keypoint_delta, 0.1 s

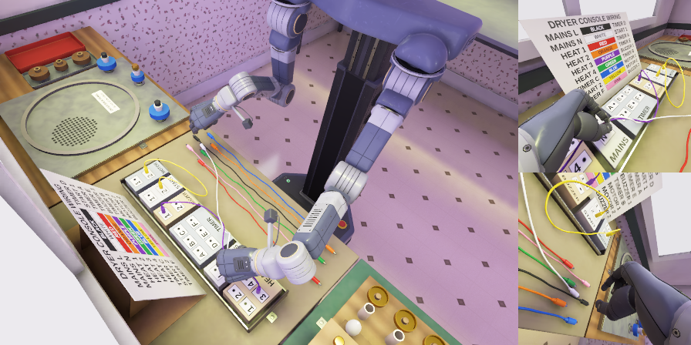R -145 825 841, -26 88 39, -82 2 -57, 10, tips 14 30 124, 15 65 126, 6 44 74, -10 40 66, -21 39 60. L -26 819 387, -16 83 53, 97 2 26, 0, tips 14 -39 125, 16 -54 126, 7 -44 67, -10 -42 60, -22 -40 54. Base. Camera 920, 5 78 63, 100 -7 0

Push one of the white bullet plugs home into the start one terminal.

R509544489479481520486480526t501501500i501500500m500500500r500499500l500500500 L495500497515500504505500505t501492498i501509497m500500499r500500500l500500500 B500500500
